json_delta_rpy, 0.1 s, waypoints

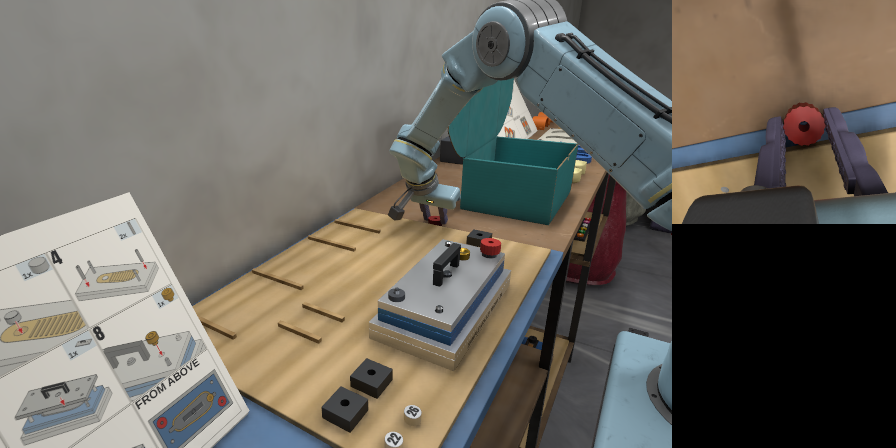R 588 -335 21, -2 -40 -92, -100 5 0, 31. Camera 194 570 432, 54 -74 -40, -82 -57 -5

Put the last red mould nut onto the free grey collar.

{"arm": {"position": {"x": 0.0, "y": 0.1, "z": -0.1}, "rotation": {"roll": 0.3, "pitch": -0.5, "yaw": 0.0}, "grip": 0.31}}
